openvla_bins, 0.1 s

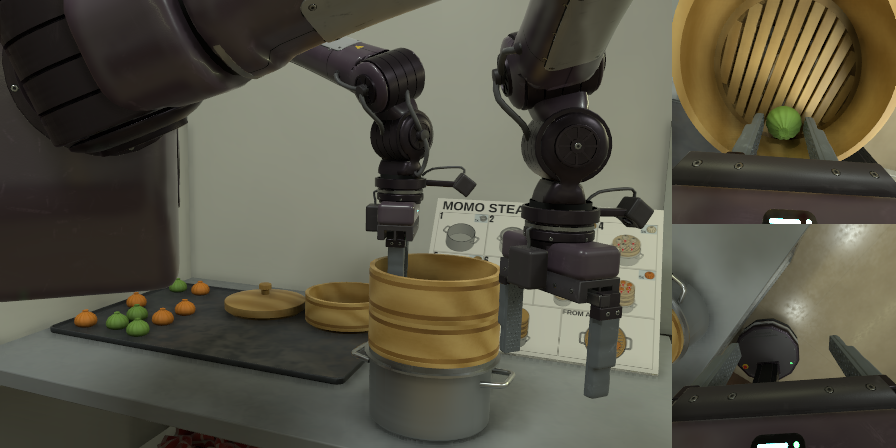R 209 133 599, -1 99 15, 38 14 -91, 110. L 86 86 856, -1 99 15, -20 14 -97, 49. Base. Camera 400, 1 -99 -15

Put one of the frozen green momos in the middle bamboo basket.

128 128 128 128 128 128 255 128 128 128 128 128 128 128 128 128 128
